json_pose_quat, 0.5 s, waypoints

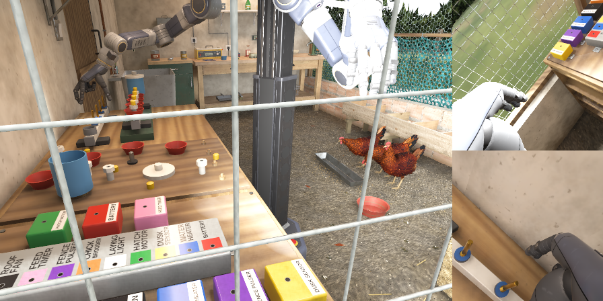R 526 -404 981, 0 0 -100, 94 -35 0, 94, tips 15 -8 124, 23 99 126, 6 103 125, -10 40 66, -22 39 59. L 322 551 1110, 0 0 -100, -77 -64 0, 96, tips 15 12 123, 21 -106 124, 4 -106 125, -13 -107 122, -28 -104 102. Base. Camera 953 811 1221, -64 -67 -38, -72 69 -2
{"right": {"position": [0.526, -0.404, 0.981], "rotation": [0.000, -0.821, -0.571, -0.002], "gripper": 0.094, "thumb": [0.015, -0.008, 0.124], "index": [0.023, 0.099, 0.126], "middle": [0.006, 0.103, 0.125], "ring": [-0.010, 0.040, 0.066], "little": [-0.022, 0.039, 0.059]}, "left": {"position": [0.322, 0.551, 1.110], "rotation": [0.000, 0.906, -0.423, -0.001], "gripper": 0.096, "thumb": [0.015, 0.012, 0.123], "index": [0.021, -0.106, 0.124], "middle": [0.004, -0.106, 0.125], "ring": [-0.013, -0.107, 0.122], "little": [-0.028, -0.104, 0.102]}, "base": [0.000, 0.000, 0.000]}

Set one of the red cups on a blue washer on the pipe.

{"right": {"position": [0.570, -0.315, 0.987], "rotation": [0.002, -0.789, -0.614, -0.001], "gripper": 0.081, "thumb": [0.015, -0.002, 0.125], "index": [0.023, 0.101, 0.125], "middle": [0.006, 0.095, 0.125]}}
